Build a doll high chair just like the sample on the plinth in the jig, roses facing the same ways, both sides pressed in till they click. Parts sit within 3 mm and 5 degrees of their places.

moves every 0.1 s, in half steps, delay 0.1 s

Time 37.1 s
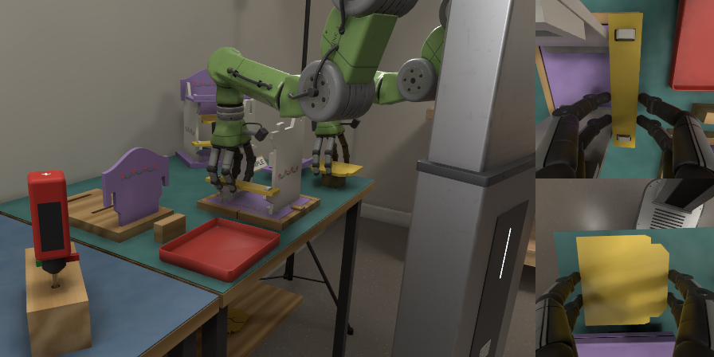C517 R551587570514599491448500415119t518432646i518567646m482567646r482432646e591519515 L483580502505600507448508415038t518526646i518473646m482473646r482526647e527519437

Rt500514503i500478504m500478504r500523504 Lt500508500i500493500r500508500
Rt500515503i500477504m500477504r500524504
hold
hold
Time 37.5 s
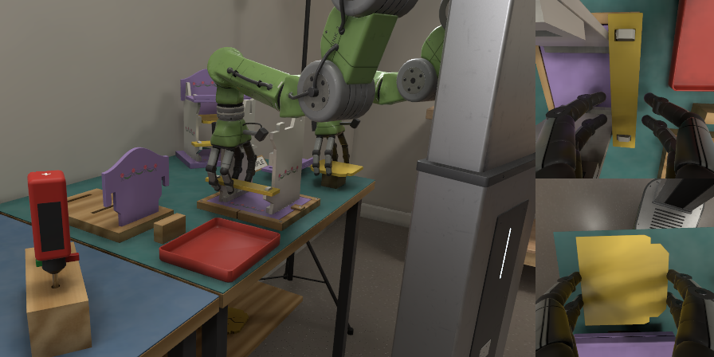C517 R551586570514599491448500415116t518433647i518565647m482565647r482434647e591519515 L483580502505600507448508415054t518535646i518465646m482465646r482535647e527519437

R501496498 L501496498
R499474498 L499476496
R493450494 L496458486500498500500
R471436484 L478460459499490502500
R446434470 L459470432498482506500
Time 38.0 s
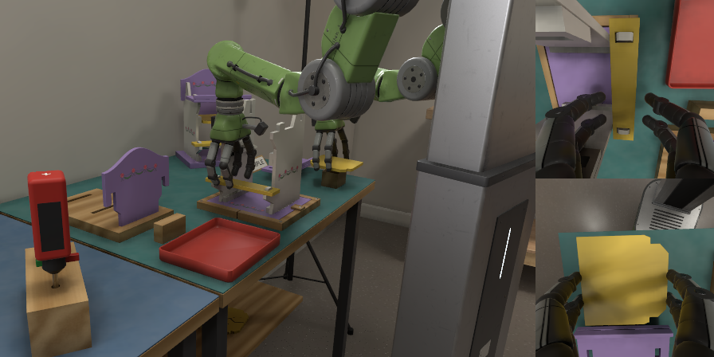C517 R550581570513599492448500415116t518433647i518565647m482565647r482434647e591518515 L483575501505600507448508415054t518535646i518465646m482465646r482535647e528519436

R424440458 L448476432498474506500
R413448453 L447476446496466505500
R410454452 L450474465496464507500
R412458452 L456472477496464507500
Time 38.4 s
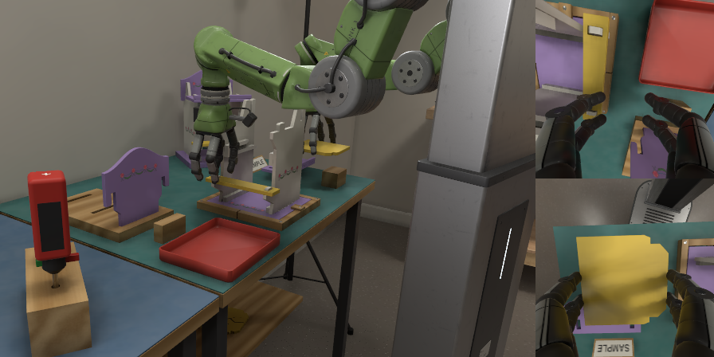C517 R534568561514599492448500415116t518433647i518565647m482565647r482434647e583514518 L471569487499600506467506406054t518535646i518465646m482465646r482535647e531517435

R421468449 L460470487496462507500
R433480448 L462470494498462506500
R454490456 L464472496500464506500
R472496467 L466472497500464506500
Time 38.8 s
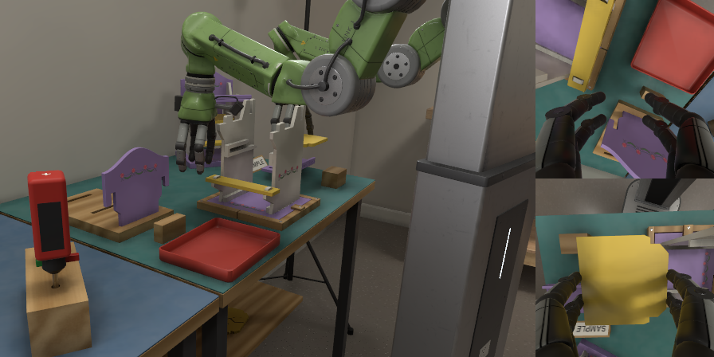C517 R518562550514599492448500414116t518433647i518565647m482565647r482434647e576512519 L462563485494600504494504400054t518535646i518465646m482465646r482535647e527517439

R488500482 L466472495498464506500
L466474495498464506500
L466474495498464506500
L466476495498464506500
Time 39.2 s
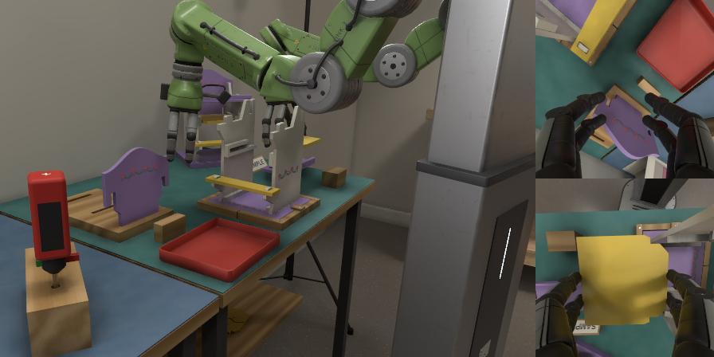C517 R515562547514599492448500415116t518433647i518565647m482565647r482434647e575512518 L455558484489599502517503402054t518535646i518465646m482465646r482535647e523516441

L467480493499464504500
L467482491501464504500
L468482489499462504500
L468484489497464503500
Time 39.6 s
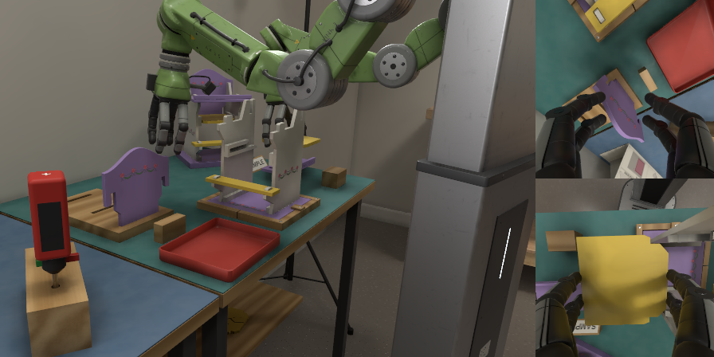C517 R515562547514599491448500415116t518433647i518565647m482565647r482434647e575512518 L448554482486599498543504410054t518535646i518465646m482465646r482535647e518516444

L468486487498464501500
L469490485498464501500
L471492486496464501500
L471494484496464501500
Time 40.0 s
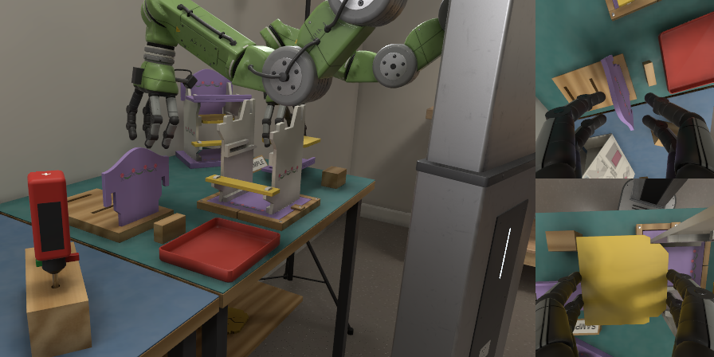C517 R515562547514599491448500415116t518433647i518565647m482565647r482434647e575512518 L440551479487599491568503427054t518535646i518465646m482465646r482535647e510514449

L475494485496468501500
L479498486496472501500
L484498489496480501500
L490498491498486501500
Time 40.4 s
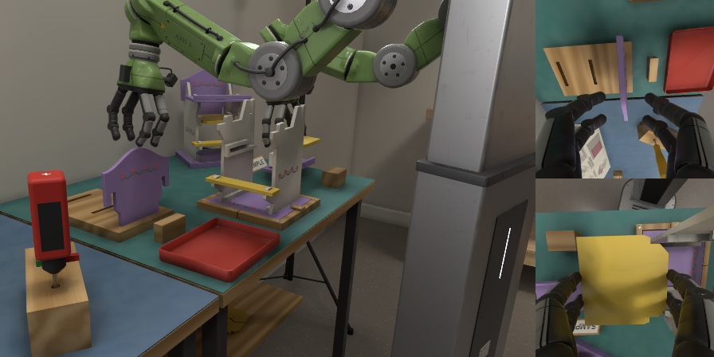C517 R515562547514599491448500415116t518433647i518565647m482565647r482434647e575512518 L434550476490598485583500444054t518535646i518465646m482465646r482535647e505513451

Le495490503
hold
hold
hold
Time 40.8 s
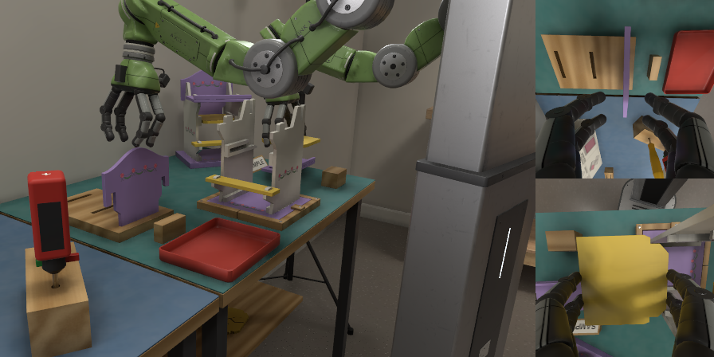C517 R515562547514599491448500415116t518433647i518565647m482565647r482434647e575512518 L433550475490598484585500448054t518535646i518465646m482465646r482535647e505512451

hold
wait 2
L504500501
hold
hold
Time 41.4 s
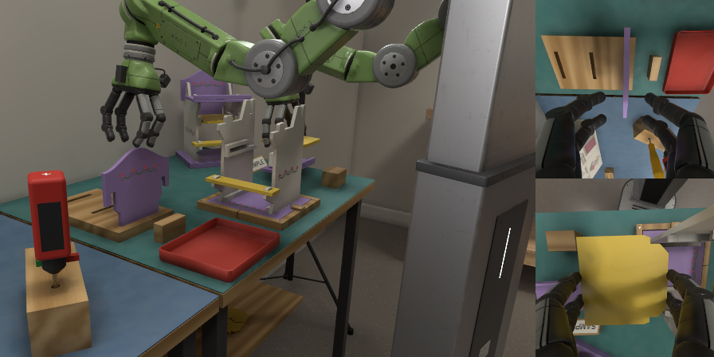C517 R515562547514599491448500415116t518433647i518565647m482565647r482434647e575512518 L433551475490598484585500448054t518535646i518465646m482465646r482535647e505512451

hold
R496498491 L502518499498498499500t500495500i500505500m500505500r500494500
R490498483499498498500i500479503r500525504 L503538497t500489500i500511500m500511500r500489500
R488498478 L501554496t500488500i500512500m500512500r500488500
R486500475 L501562498t500499500i500502500m500502500r500498500
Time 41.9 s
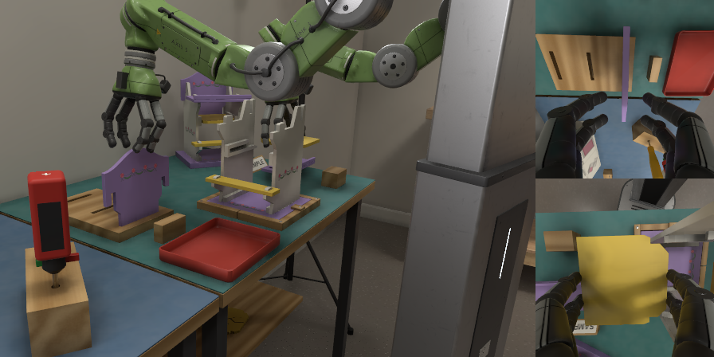C517 R514562545514599491449500414116t518433647i518565647m482565647r482434647e574512518 L434555475491598483586499449045t518530647i518469646m482469647r482530647e505514451

R487500473 L502558499t500494499i500509498m500509498r500491498
R487498473 L502548499t500496500i500504500m500504500r500496500
R487498472 L502538499499500502500t500495499i500506499m500506499r500494499
R486500469 L504532499t500500501i500499501m500499501r500500501
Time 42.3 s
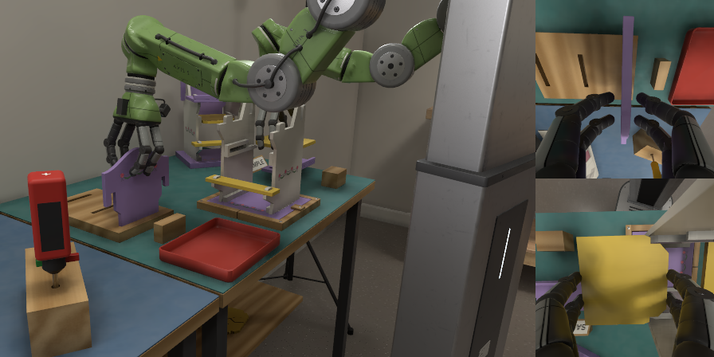C517 R511562540515598491449500414116t518433647i518565647m482566647r482434647e572512517 L433567475491598483586499449027t518522646i518479646m482479646r482521646e507518450

R482500468 L504524499t500497499i500503499m500503499r500496499
R481500466 L502516499t500493498i500510497m500510497r500490497
R479500463 L500508500t500500501i500499501m500500501r500501501
R478500459
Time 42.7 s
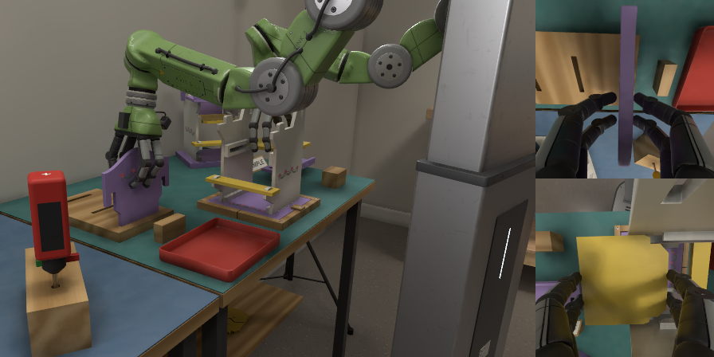C517 R507563533515598491449500414116t518433647i518565647m482566647r482434647e570512516 L433573475490598483586499449019t518518645i518483645m482483645r482516645e507519450

R476498454 Lt500504501m500494502r500506502
R474498451 Lt500502500
R474498453
R476498458
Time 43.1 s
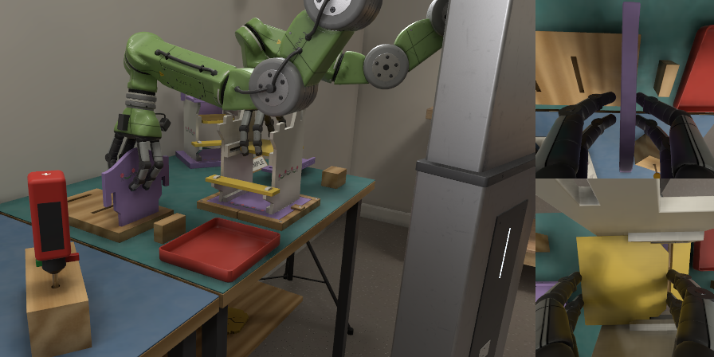C517 R500563523515598491449500414116t518433647i518565647m482566647r482434647e565512513 L433573475490598483586500449026t518521647i518479647m482479647r482520647e507520450

R481498466
R485498471
R490498476
R493498481
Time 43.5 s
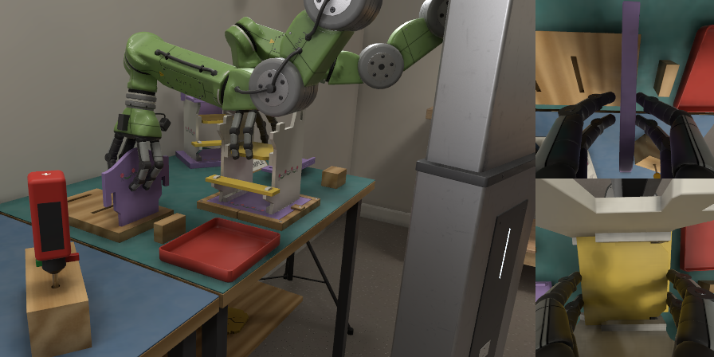C517 R496563516515598491449500414116t518433647i518565647m482566647r482434647e563512512 L433573475490598483586500449026t518521647i518479647m482479647r482520647e507520450

R497498489
hold
hold
hold
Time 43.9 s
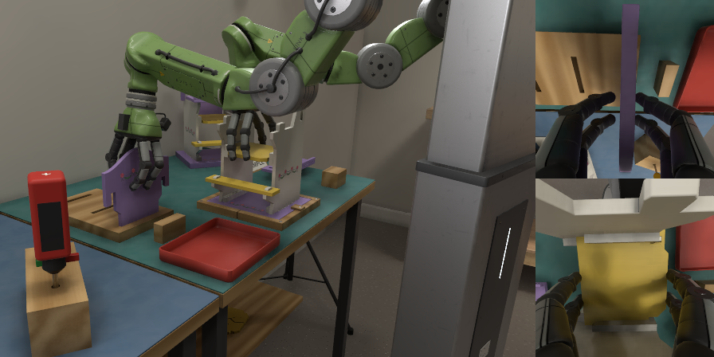C517 R495563514515598491448500414116t519433647i518565648m482565647r482433647e562512511 L433573475490598483586500449026t518521647i518479647m482479647r482520647e507520450

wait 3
L501498496
hold
L502498499
hold
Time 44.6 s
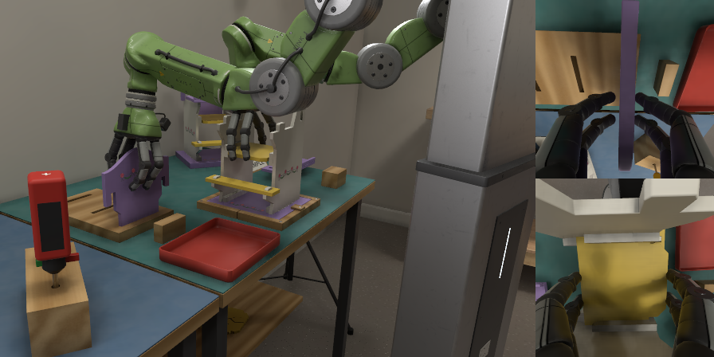C517 R495563514515598491448500414116t519433647i518565648m482565647r482433647e562512511 L433573475490598483586500449026t518521647i518479647m482479647r482520647e507520449

hold
Rt500507502i500490502m500490502r500513503 Lt500495500i500505500m500505500r500494500
Rt500499500i500500501m500500501r500500501
Ri500501500m500501500r500499500 Lt500495500i500505500m500505500r500494500
R501498498500500500500t500499500i500502500m500502500r500499500 Lt500495500i500505500m500505500r500494500
Rt500499500i500502500m500502500 Lt500495500i500505500m500505500r500494500
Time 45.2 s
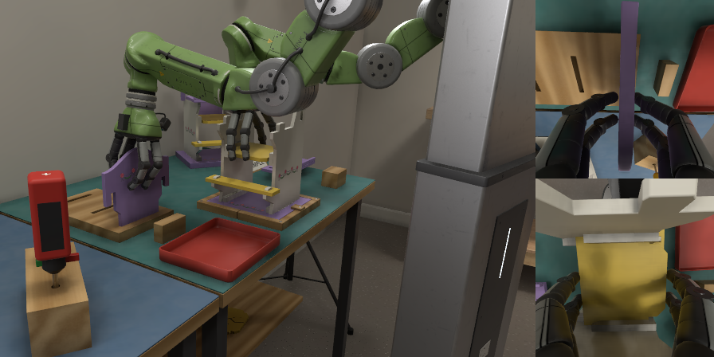C517 R495563514515598491448500414120t519430647i518566648m482566648r482430647e562512511 L433573475490598483586500449017t518516647i518483647m482483647r482515647e507520449

Rt500499501i500503500m500503500r500499501 Lt500495500i500506500m500505500r500494500
Rt500496500i500505500m500505500r500497501 Lt500495500i500506500m500505500r500494500
Ri500505499m500505499r500497500 Lt500495500i500501500m500501500r500499500
Rr500499500 Lt500489495i500517492m500516492r500483491
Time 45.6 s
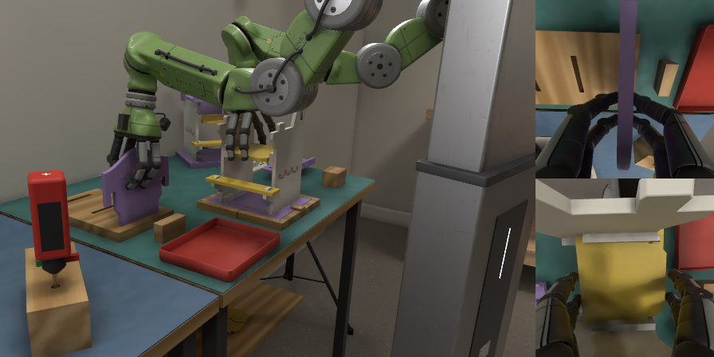C517 R495563513515598491448500414126t519428647i518570648m482570647r482427647e561512511 L433573475490598483586500449007t518511647i518488647m482488647r482510648e507520449

Lt500479487i500532480m500532480r500468479
Rt500501500i500501500m500501500 Lt500472481i500543469m500542470r500459469
Ri500501500 Li500541470
R504484501 L502482501m500540472r500461471
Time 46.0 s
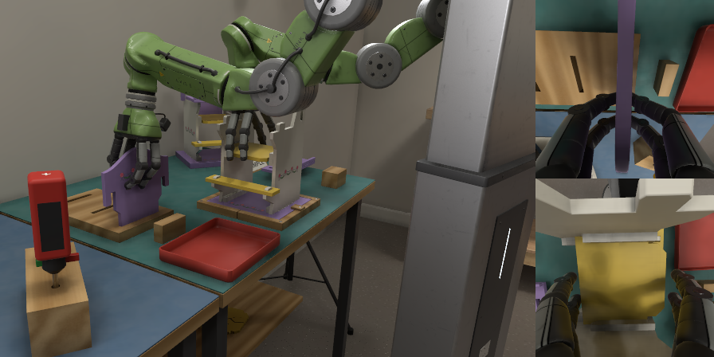C517 R495563513515598491448500414126t519426647i518574647m482574647r482426647e562512511 L433574475490598483586499449002t518508646i518490646m482489646r482508646e507520449

R504460501 L502458501
R515452521500498500500 L505438504502506501500
R535460551500496500500 L514430510502518501500
R553472577499496502500 L520438516501528502500
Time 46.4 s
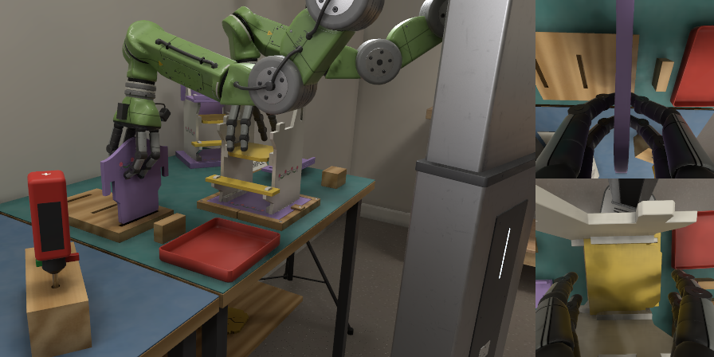C517 R495557515515599491449500414126t519426647i518574647m482574647r482426647e562509512 L433566475490598484585500447002t518508646i518490646m482490646r482508646e507518450

R560482589499496502500 L524456519503536503500
R562488596500494500500 L523472521503538503500
R560490596500494500500 L523476521501538502500
R557494593501490502500 L523476521501538504500
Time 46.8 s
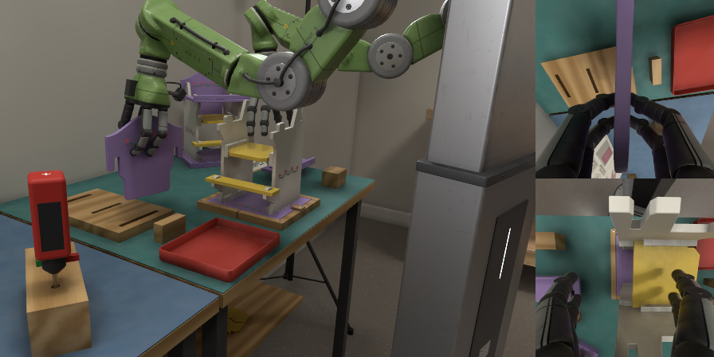C517 R508552536513599491452498412126t519426647i518574647m482574647r482426647e572506517 L438556480483598490567503426002t518508646i518490646m482490646r482508646e512517448

R550500589502480507500 L524478519501538504500
R543506578502470509500 L526478520501538504500
R532512563502466509500 L530474521501540504500
R522514548503464511500 L532472519498538506500
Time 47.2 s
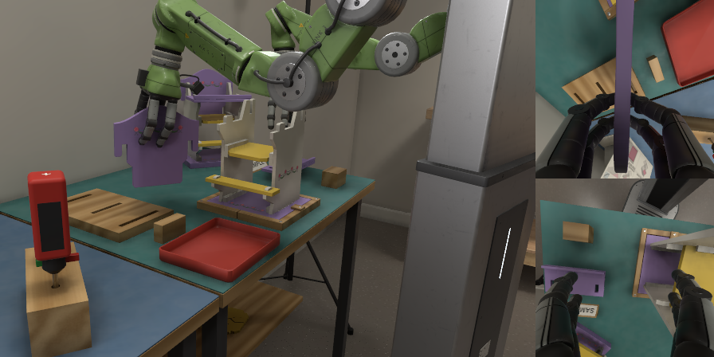C517 R517552552510599492464496407126t519426647i518574647m482574647r482426647e576506519 L442552484479598495547505412002t518508646i518490646m482490646r482508646e516517446

R514514539503462511500 L534470518496538505500
R513516535505462512500 L541468516495538503500
R510514532505464512500 L548464515495538503500
R509516527506464510500 L556460516493538502500
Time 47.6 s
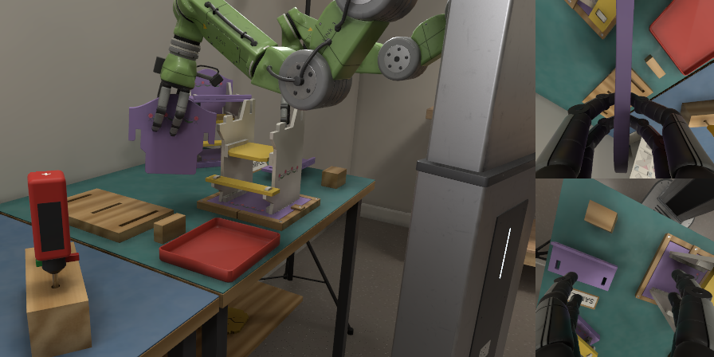C517 R520555562503600495492496400126t519426647i518574647m482574647r482426647e579508520 L449546488474597499519504402002t518508646i518490646m482490646r482508646e520516444

R509516527506464510500 L563456513492536500500
R509516527504464509500 L567454513490536499500
R508518529504464509500 L569454513490538499500
R506520529504464507500 L567454513490538499500
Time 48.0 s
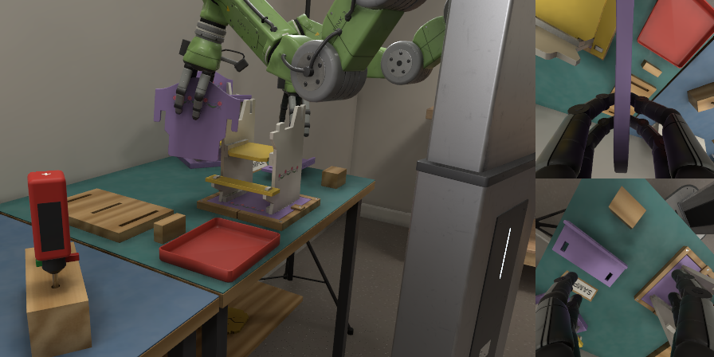C517 R521559568497600498519498402126t519426647i518574647m482574647r482426647e581510521 L462537491473596501492499400002t518508646i518490646m482490646r482508646e525511440

R506522531504464507500 L567454513490536497500
R506524531504462507500 L571454522490536497500
R503526532504462507500 L576456534493536496500
R503528532501462504500 L575464552498530493500
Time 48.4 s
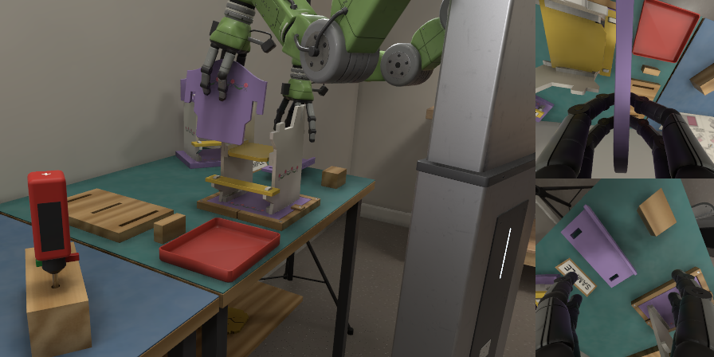C517 R522564575492600498545502411126t519426647i518574647m482574647r482426647e582511522 L476527495473596501465492407002t518508646i518490646m482490646r482508646e527503436

R503532534499462504500 L567476571503518490500
R503536534497464503500e494502513 L560488581505510489500e484480543
R500540535497464503500 L555494584507506490500e486488550
R499540535496464501500 L552498581507504491500
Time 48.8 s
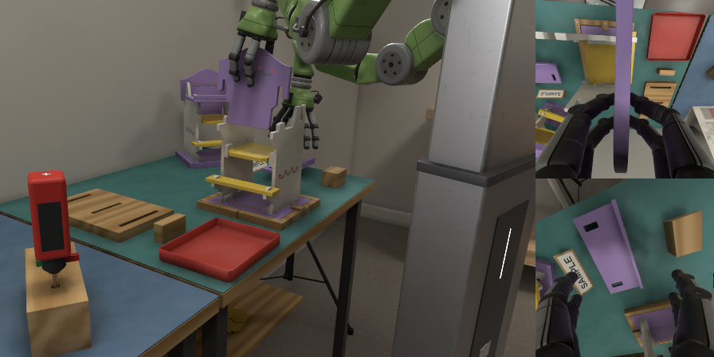C517 R522571582490599495568503427126t519426647i518574647m482574647r482426647e579512527 L490522509479598505450494414002t518508646i518490646m482490646r482508646e524497441

R499538533494468500500 L551498577506502493500
R501528525494476500500 L542498564
R501520517496482501500 L533500547i500541470r500461472
R500510508499490502500 L520498526504498499500
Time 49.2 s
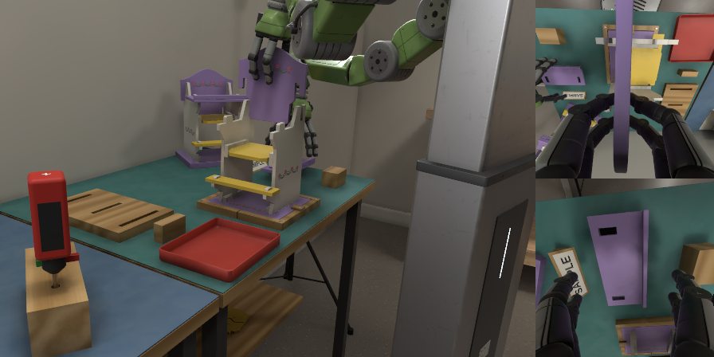C517 R522580589492599487583499445126t519426647i518574647m482574647r482426647e574510536 L500522526483598508448498415002t518508646i518490646m482490646r482508646e522496453

L508498508
hold
R501498496
Re493462509
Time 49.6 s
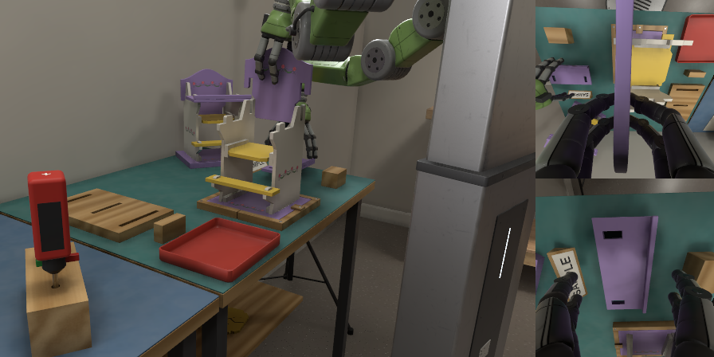C517 R522581590492599487586500448126t519426647i518574647m482574647r482426647e574510538 L503522529483598510449500414002t518508646i518490646m482490646r482508646e522497456

hold
hold
R500500500 L500500500
R500500500500498500500
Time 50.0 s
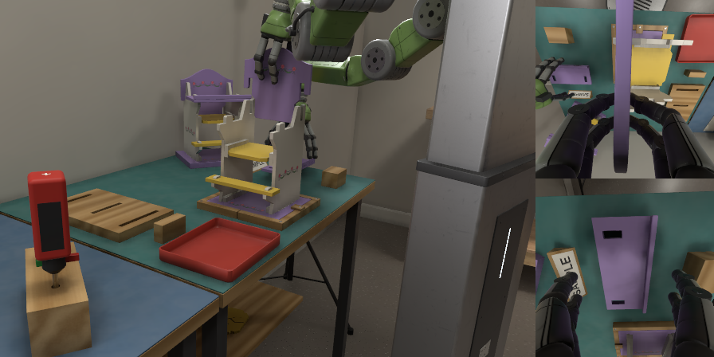C517 R522581590492599487586500448126t519426647i518574647m482574647r482426647e574510538 L502522529483598510449500414002t518508646i518490646m482490646r482508646e522497456

hold
R501498498500500500500
hold
R501500496t500503500i500497500m500497500r500503500
R502518494t500509500i500492500m500492500r500508500 L499506496501502498500
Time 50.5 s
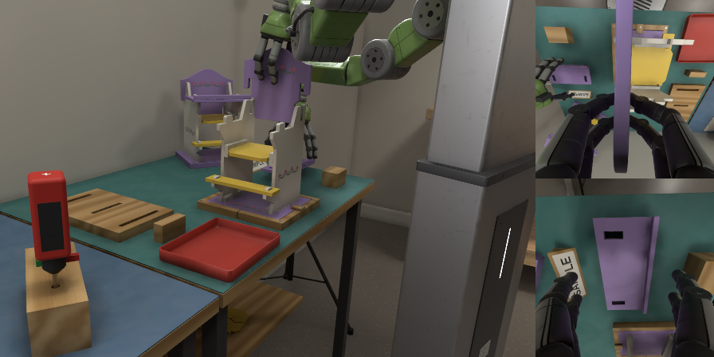C517 R522581590492599486586500449126t519426647i518574647m482574647r482426647e573509538 L502522530483598510449500414002t518508646i518490646m482490646r482508646e522497456

R502534494500502500500t500512500i500489500m500489500r500511500 L498516493
R502536494t500510500i500489500m500489500r500510500 L497522495501502498500
R501530498t500502501i500496501m500497501r500503501 L499522498e500512492
R501524498t500511502i500481502m500481502r500519502 L501522496e501508490
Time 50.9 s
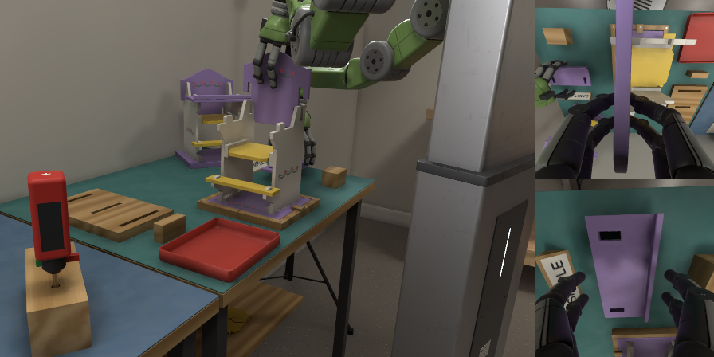C517 R522588590492599486585499448106t519439647i518561647m482561647r482438647e573511538 L502526529484598511447501415002t518508646i518490646m482490646r482508646e522500455

R501518498t500498499i500498499m500498499r500502499e499504502 L501524496e500512492
Rt500499498r500499498e498496501 L501526498e500512494
R501502498t500499499i500499499m500499499r500500499 L501526498
Rt500516501i500478500m500478500r500522500 L503528497
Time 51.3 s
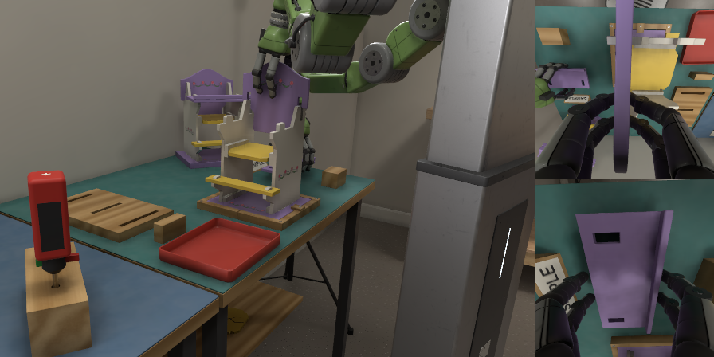C517 R522591590492599486585500448100t519440647i518556647m482556647r482444648e573511539 L502531529484598511447501415002t518508646i518490646m482490646r482508646e522502453

Rt500501500i500502500m500502500r500498500 L501530498
Ri500509499m500509499r500492499 L501528498r500462473
Rt500493499i500512499m500511499r500491499 L501526498
Rt500497500i500505499m500505499r500496499 L501526496
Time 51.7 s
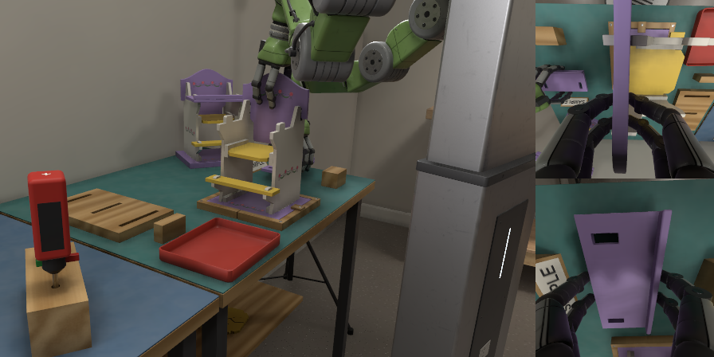C517 R522591590492599486585500448094t518444647i518554647m482554647r482445648e573511539 L502537529484598511448501415002t519507645i518489646m482490646r482508646e523506452

L501522496
Rt500501500r500501500 L501520496
Rm500499500 L501516496
L501510496
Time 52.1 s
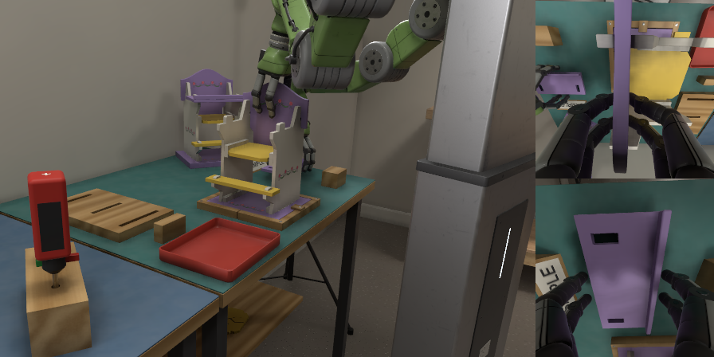C517 R522591590492599486585500448102t519441647i518559647m482559647r482441647e573511539 L502543529484598511448501415002t519507645i518489646m482490646r482508646e523509451

hold
hold
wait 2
R501498496
hold
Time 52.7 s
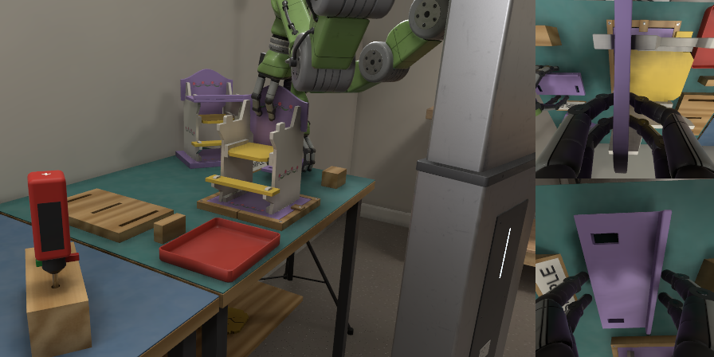C517 R522592590492599486585500448101t519442647i518559647m482558647r482441647e573511539 L502544529484598511448501415002t518507645i518489646m482490646r482508646e523509451

hold
R501496498
hold
hold
Rt500504500i500495500m500495500r500504500 Lt500486492i500524487m500523488r500479489
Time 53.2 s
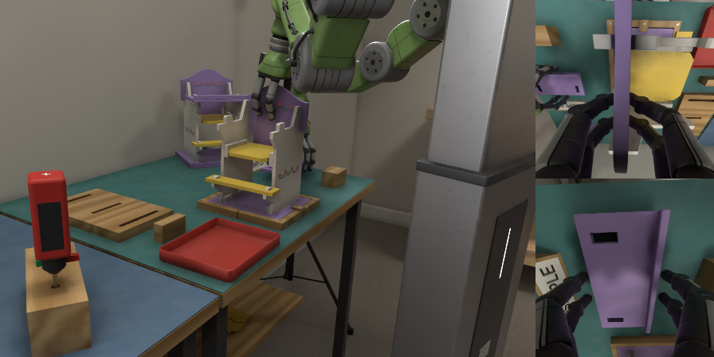C517 R522591590492599486585500448101t518442647i518559647m482558647r482441647e573511539 L502544529484598511448501415002t518507645i518489646m482490646r482508646e523509451

Lt500501500i500501500m500501500r500499500
Ri500495500m500495500r500504500 Li500499500m500499500r500501500
Rt500502500i500495500m500495500r500504500 Lt500501500i500499500m500499500r500501500
Rt500502500i500495500m500495500r500505500 Lt500501500i500499500m500499500r500501500
Rt500503500i500495500m500495500r500505500 Lt500502500i500499500m500498500r500502500
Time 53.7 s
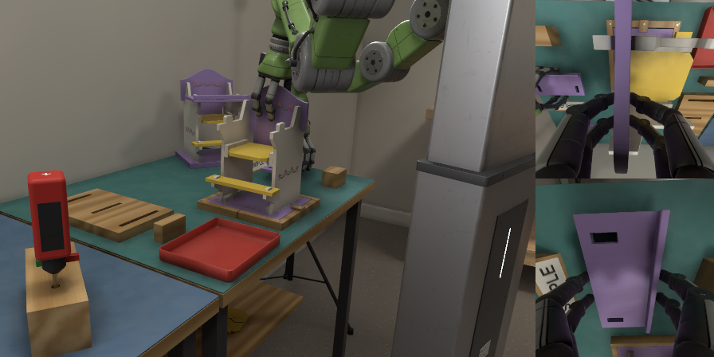C517 R522591590492599486585500448091t518446647i518553646m482552647r482446647e573511539 L502544529484598511448501415007t518510646i518487647m482487646r482510646e523509451

Rt500503500i500495500m500495500r500505500 Lt500509500i500492499m500492499r500510499
Rt500501500i500495500m500499500r500499500 Lt500515501i500485499m500485500r500515500
Rt500502500m500495500r500505500 Li500488499m500489500
Rt500507500i500489500m500488500r500512500 Li500494500
